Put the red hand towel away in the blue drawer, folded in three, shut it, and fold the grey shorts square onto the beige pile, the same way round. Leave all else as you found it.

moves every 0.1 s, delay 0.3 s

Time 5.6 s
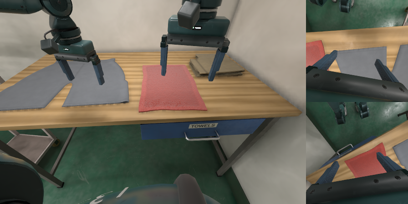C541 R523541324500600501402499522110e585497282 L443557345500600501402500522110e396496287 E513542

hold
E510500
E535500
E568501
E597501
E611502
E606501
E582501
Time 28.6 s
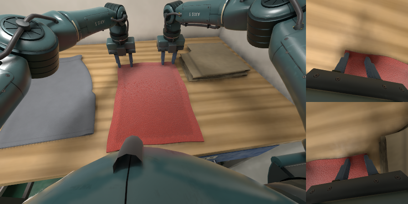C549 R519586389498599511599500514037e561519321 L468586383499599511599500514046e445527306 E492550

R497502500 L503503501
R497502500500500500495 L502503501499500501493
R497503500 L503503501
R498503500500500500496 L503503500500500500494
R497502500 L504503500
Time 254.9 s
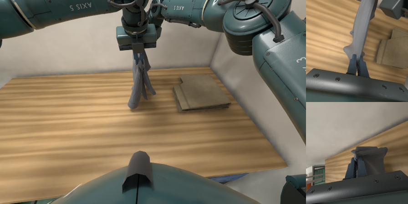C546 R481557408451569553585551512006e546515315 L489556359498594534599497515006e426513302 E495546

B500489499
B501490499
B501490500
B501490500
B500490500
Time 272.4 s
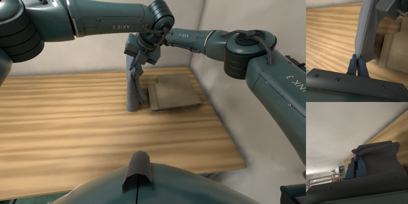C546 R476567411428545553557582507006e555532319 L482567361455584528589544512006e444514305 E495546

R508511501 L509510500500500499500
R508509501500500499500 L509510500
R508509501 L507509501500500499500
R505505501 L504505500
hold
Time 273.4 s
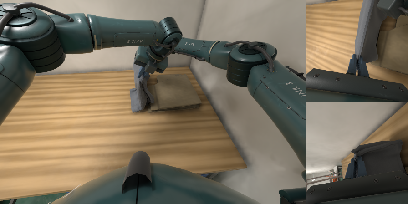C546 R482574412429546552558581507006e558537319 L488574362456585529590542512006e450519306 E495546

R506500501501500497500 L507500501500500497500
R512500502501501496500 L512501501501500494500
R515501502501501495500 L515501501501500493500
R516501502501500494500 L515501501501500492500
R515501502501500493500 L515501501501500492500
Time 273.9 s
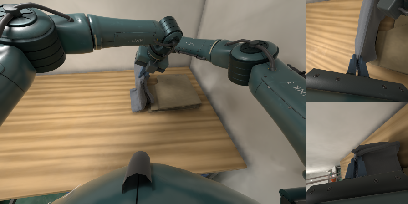C546 R485575412431549553562578508006e560536319 L491575363461587529592537512006e450519306 E495546

R515501502501500494500 L515500501501500492500
R514501501501500494500 L515500501501500492500
R514501502500500493500 L514501501501500493500
R513501502500499493500 L513501501501500493500
R513500502501499493500 L513501501501500492500
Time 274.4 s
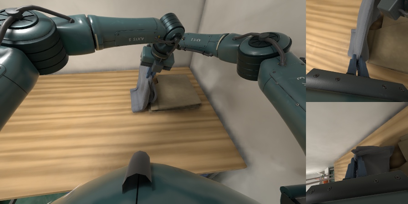C546 R492575413437555554570571509006e563532319 L499575363473591531596524513006e450521306 E495546

R514501502501500493500 L514501501500500492500
R514501501500500493500 L514501501500500492500
R514501501500500493500 L514501501501500492500
R513500502501500493500 L512500501501500493500
R507500501 L508500500
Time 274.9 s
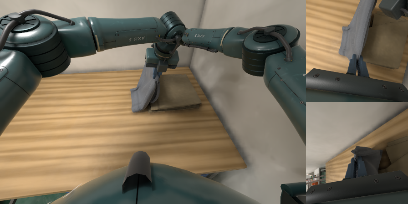C546 R500576414445564554579560510006e563528318 L507576364487594532599509513006e450522307 E495546

L503500500500500498500
hold
hold
hold
hold
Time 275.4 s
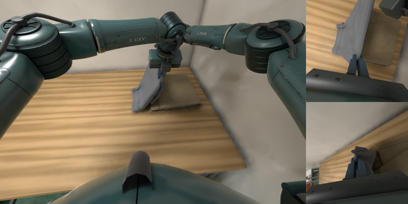C546 R503576414448566554582556511006e564527318 L509576365492594533599503513006e450523307 E495546

hold
R501500500500500499500 L501500500
R506503501501500497500 L507503500501500497500
R512506502501500494500 L513506501501500494500
R515507502501500493500 L515507501501500493500
R516507502501500493500 L515507501501500493500
R516507502501500493500 L516507501501500493500
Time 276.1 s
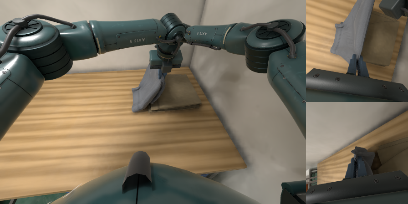C546 R506578415452569554585551511006e564527318 L513578365497594534599498513006e450525307 E495546

R515508502501500493500 L516507502500500493500
R516510502501500492500 L516509501500500493500
R516511502501500492500e502503500 L516512501501500493500
R515512502501500492500e502506501 L516512501501500493500
R515513501501500492500e504508501 L515512501501500493500
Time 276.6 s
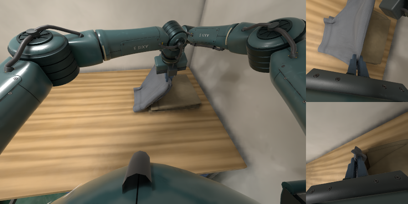C546 R515583416461574555591539512006e565526318 L521583366509593535598486513006e452529307 E495546

R516513501501501492500e504507501 L515512501501500493500
R516513502502500492500 L515512501501500493500
R515511502502500491500 L516512501501500493500
R515512502501500491500e498505501 L516512500501500493500
R514512502501500492500e500508501 L515512501501500494500
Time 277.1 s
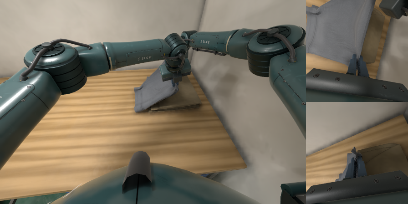C546 R522589417471577557595527513006e567530318 L528589367519591537596475513006e454535308 E495546

R515513502501500492500e501509501 L514513501501500494500
R515512502501500492500e501508500 L515513501501500494500
R514512502501501493500 L515512501501500494500
R515513501501501493500 L515512501501500494500
R515512502501500492500e500508500 L515512501501500494500
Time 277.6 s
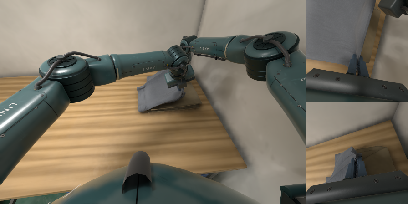C546 R530596418483579558598512513006e567533319 L536596368529588539592464512006e457541307 E495546

R515512502501500492500 L515513501502500494500
R514513502501500493500 L514512501501500494500
R508508501501500495500 L508507500
hold
hold
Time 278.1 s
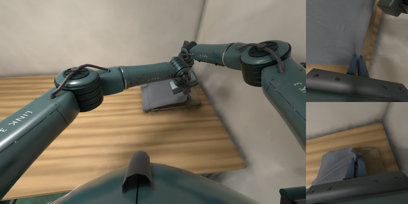C546 R538603419494580560599498513006e567537319 L544603369538583541588454511006e461547306 E495546

L500500500
hold
hold
R504501501501500497500 L505500500503499496500
R508502501501500493500 L509501500505498492500
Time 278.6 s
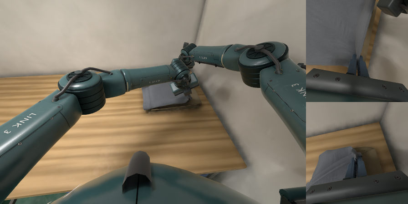C546 R538603419495580560599497513006e566537319 L545604369539583541588454512006e461548306 E495546

R510502501501500491500e498504500 L510502500505497490500e495504502
R510501502501500492500 L509502501505497491500e494505500
R511503502501500493500 L510502501504498491500
R509503502501500493500 L509503501504498492500
R509504501501500494500 L509503501504498492500
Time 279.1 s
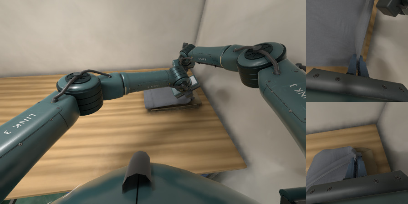C546 R542604419504579561598485513006e566538319 L549604369547573549580441511006e459549306 E495546

R508504501501500494500e500506499 L508503500503498492500
R506502501 L506502500502499495500
hold
hold
hold
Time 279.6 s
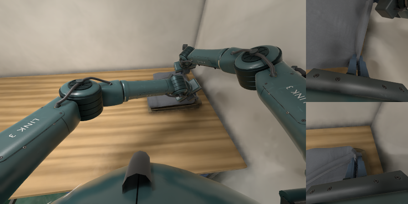C546 R546606420511578562596476512006e565540319 L553605370554565554573432510006e459554305 E495546

hold
R500501500500500500508 L500500500500500500510
L500500500500500500508
hold
hold
hold
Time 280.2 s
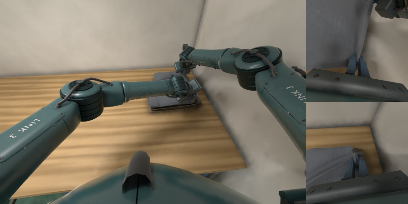C546 R546606420511578562596476512014e565540319 L553605370554565554573432509014e459554305 E495546

hold
R501500501500500499506 L501500500500500499506
R507499501501500495500 L506499500501500496500
R512499501501500492506 L511498501501500494512
R515497502501500490500e501504499 L514497501502499492500
R516495502501500489504e501505500 L515495502502498491504
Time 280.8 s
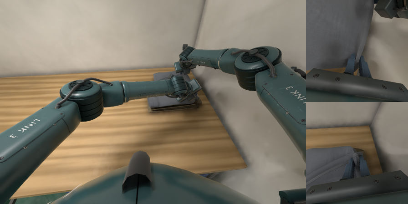C546 R547606420514577562596473512020e565540319 L554605370555563554571430509020e459555305 E495546

R516490501501500488500 L512491502502498492500
R513483502500501488504 L509485501503498494504
R507476501499501489500 L504481500
R500472500499501491504 L497478500501498499504
R494469499499501493500 L488475500501498502500
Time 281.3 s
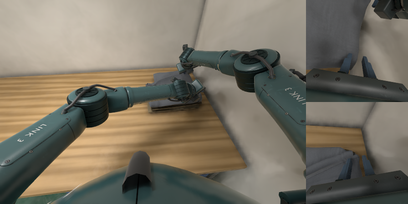C546 R555602421529572563588454511034e564540319 L560601371562553558561421508035e462558303 E495546

R491471499499501495500 L486477499501498504500e486483507
R494483500 L491487499e491488504
R499496500 Le497496501
hold
R500500500 L500500501
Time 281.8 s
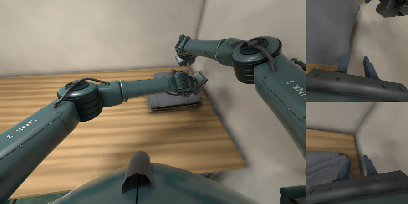C546 R553588421538569562582444511038e560534319 L557590370559553561562422508039e456552306 E495546

R498498500500500500506 L494498499500500500505
R492493499500500502500 L479496495500500501500
R486488499500500503506 L464494492501500502508
R484486498500500504500 L457492490501500502500e456492503
R484487498500500504506 L457492490500500502506
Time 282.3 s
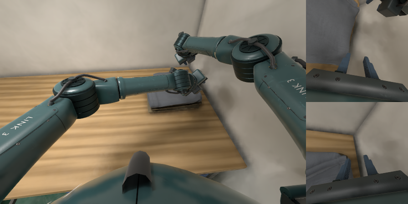C546 R553587421538569562582445511044e560533319 L554590370558554561563422508044e452552306 E495546

R486487499500500504500 L458493490500500503500
R484487499500500504505 L458493490500500503505
R482488498500500505500 L458495490499500503500e461490493
R479489498501500506505 L458496490499501503505e461486491
R478489499501500506500 L458496491499501504500e463487489
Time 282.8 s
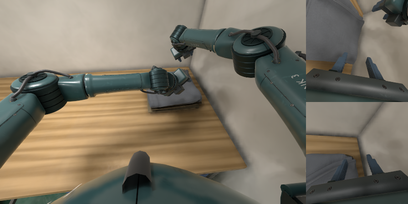C546 R545580420533571562586451511059e558529319 L532586364556555562566425508059e428549306 E495546

R478489498500499506505 L457496491498500504505e465489487
R479488498500499506500 L457496491499500503500e466487485
R479488498500500505505 L458497491499501503505
R478488499501500506500 L458496491499501504500
R479489499501499506504 L458496491499501504504
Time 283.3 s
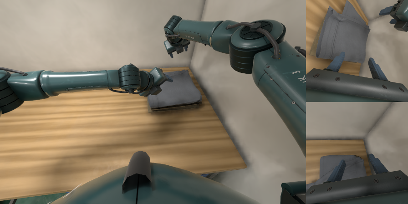C546 R533574419525574562591460511070e554526318 L509583359552560561570429509070e408542299 E495546

R482489498501499505500 L458497492499501503500e469488477
R482490498500500505503 L458497493498500502504
R482491498500500505500 L458497493498500502500
R483492498501500505504 L458498492499501502503
R483490498501500505500 L458498493499501503500
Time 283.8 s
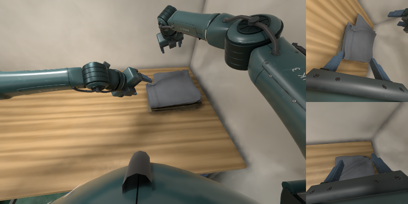C546 R522568417517576563595470512082e550524318 L486582354550564559575434509083e391537286 E495546

R483489498501500504504 L458497492498501503504e477491469
R483489499501499504500 L458497493e479491468
R485491499500499504500 L463498494499501502500
R492495499500500503500 L479499496
hold
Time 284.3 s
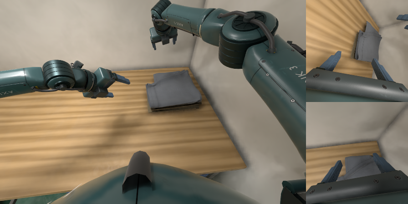C546 R513563416510576564597478511090e546523317 L463580350548567557577437509090e378533270 E495546

hold
hold
R506505501500500498490 L517502505500499499490
R513509502501500497480 L536503509501499498480
R517512504501500497500 L545504511
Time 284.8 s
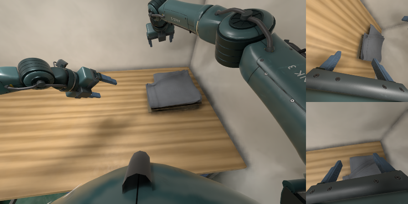C546 R510560416507576564598481512090e545522316 L455579348547568556578438509090e375533266 E495546

R518511503501500498484 L543504511501499499482e524501533
R515510502500499498500 L542503511501499498500e525502531
R516509503500500497489 L542502511501499498489e528504530
R516510503501500497500 L543503510501499498500
R516511503501500497489 L543504510501500498489
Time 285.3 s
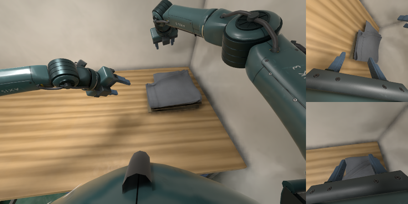C546 R518565417510575565596477512060e551523317 L477581354548566557576436509060e387534283 E495546

R516509503501500497500 L542503510501500498500
R516511502501500497488 L543503511502499498489
R519514503500500497500 L545506510502499498500e539510522
R522518504500500497489 L548509510501499498488e541509520
R522519504501500496500 L549510510501499498500e542512517
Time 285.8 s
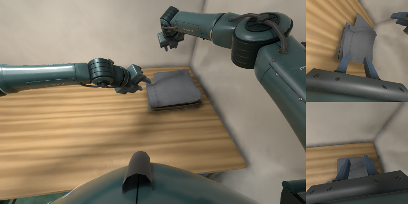C546 R525569419514573566595471511036e556524318 L498582359550564559574433509036e404538297 E495546

R522520503500500496489 L549511509501499498489e544516514
R522518504500500496500 L549510509501499498500e546514511
R523518504501500496488 L549509510502499498489e548513508
R522518504501500496500 L550509510502499497500e547512504
R521519503500500496500 L548510509e548511501
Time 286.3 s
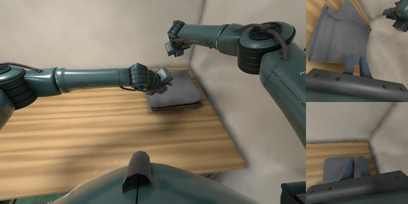C546 R537580421519572567593465511010e561529319 L524588365551561561571431509011e428546306 E495546

R517519503 L540512508501500498500e542511498
R513521502501499499500 L532514506e535511496
R511520502 L527515505501500499500e532509495
R510521502501500500500 L525515504500500499500
R507518502501500501500 L516514503
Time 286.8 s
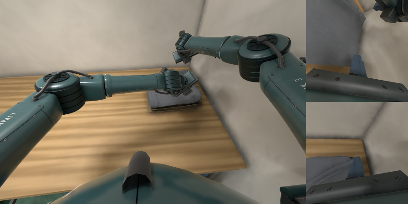C546 R548591423523570568591459511000e564535319 L550594370553557562569428508000e452552306 E495546

R502517500 L506514501
R501515500501500501500 L501513501
R500516500 L501513500
R501515500500500501500 L501514500500500501500
R500515500500499502500 L501513500
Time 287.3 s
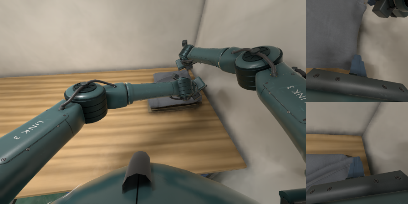C546 R551601424522569569591460511000e565541319 L557602371553557562568427508000e462556304 E495546

R500515500 L501513500
R501514500501500501500 L501513500
R500509500 L500508500500500501500
hold
L500502500
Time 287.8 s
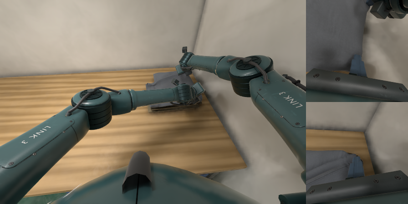C546 R552609424520569570592462511000e563547318 L558609371553557563568428508000e465560302 E495546

hold
hold
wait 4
R500493500 L499495500500500500500
R500485500499500499500 L499487500500500499500
R500480500499500498500 L499483500
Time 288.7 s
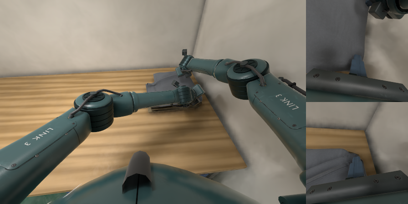C546 R552610424520569570592462511000e563547318 L558609371553557563569428508000e465560302 E495546

R499479500 L499482500
R499480500499501498500 L498482500500500499500e494488505
R498479500499501498513 L495482500500500499513
R491475499 L481481497500500500500
R485469497499501499524 L466479494499501501522
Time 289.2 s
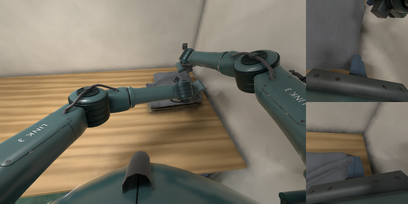C546 R552600424522569569591460511000e565541319 L557601371554557563568427508000e462556304 E495546

R481466496498501498500 L457478493e452483508
R480467495498501499516 L456479492499501501514
R481475495498501501500 L457485491499501502500
R481483496499500502511 L459490491499500502511
R480486497500500503500 L459493491499500502500e461490495
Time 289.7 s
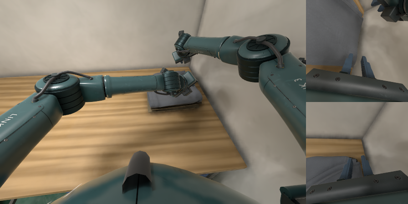C546 R543583422525570567590458511035e562532319 L538589367553558562569428508035e441549307 E495546

R481486496500500503511 L459494491499501502511e462489493
R481486495499500503500 L459494491499501502500e461489490
R481487496499500504511 L459494491499500502512e463490488
R481487496500500504500 L459494491499500502500e464490486
R481487496500500503511 L460493491499501502512e464488484
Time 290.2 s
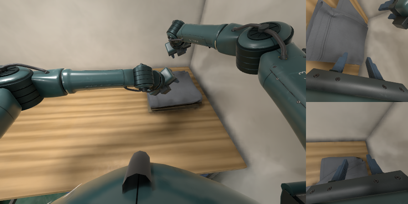C546 R534576420521572566592463511055e558527318 L518586363552560560571430508055e419544304 E495546

R480486496500500503500 L460493491e466489482
R480486496499500503510 L459493491499500502509e466489480
R478487495499500504500e493497498 L457495491499500502500e467489477
R475489493499500504509e487495498 L456498490499501502509e468490474
R474489493499500504500 L456498491499501502500
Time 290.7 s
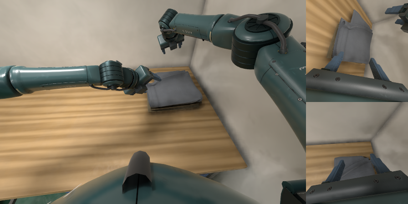C546 R522568417516574565594469512083e554524318 L494581357550563559574433509083e400538294 E495546

R473488493499500504509 L455498490498501503509
R474488493499501504500 L455496490
R474489492499501504509 L455497490499501502509e475493467
R473489492499500504500 L455498491499501503500e478492467
R475489493499500503500 L459498491
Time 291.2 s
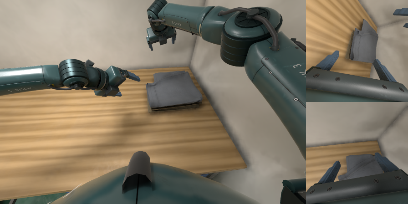C546 R509562413511576564596476512101e545522316 L472580352549566557576436509101e383534278 E495546

R484493496500500502500 L475499494499500501500
L491499498
hold
hold
hold
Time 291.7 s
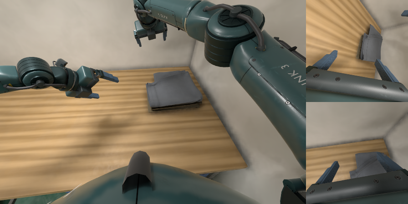C546 R499557410508577563597481512110e538521314 L455578348547568556578438509110e375532265 E495546

hold
hold
hold
hold
hold
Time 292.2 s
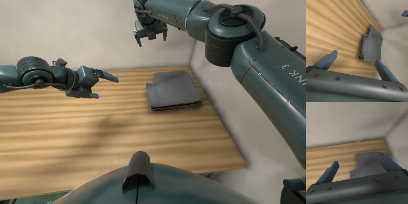C546 R499557410508577563597481512110e538521315 L455578348547568556578438509110e376532266 E495546

hold
hold
hold
hold
hold
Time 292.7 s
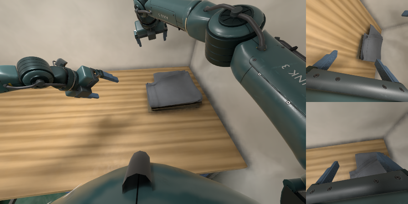C546 R499557410508577563597481512110e538521315 L455578348547568556578438509110e376532266 E495546

done
